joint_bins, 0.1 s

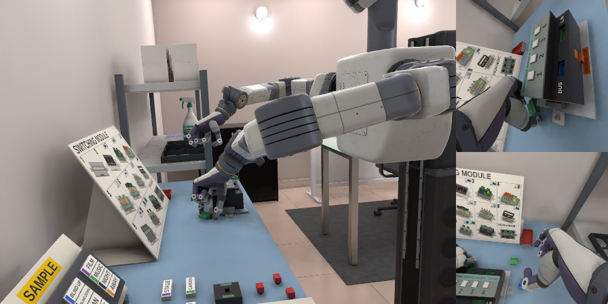R joints 111 84 -114 123 -110 44 -107, 516 -299 165, 13 48 -87, 97 -25 0, 33, tips 15 13 110, 15 80 111, 7 43 74, -9 40 66, -22 39 60. L joints 82 17 -104 103 40 -58 46, 526 -59 15, 22 17 -96, -62 79 -1, 27, tips 15 -17 124, 15 -76 125, 7 -44 74, -10 -40 66, -21 -39 59. Torso joints 635. Base. Camera 560 860 351, -11 -98 -18, -99 12 -6

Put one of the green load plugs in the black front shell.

128 128 128 128 128 128 128 89 128 128 128 128 128 128 128 128 128 128 128 128 128 128 128 128 128 128 128 128 128 128 60 128 124 128 128 132 128 128 128 128 128 128 128 128 128 128 128 128 128 128
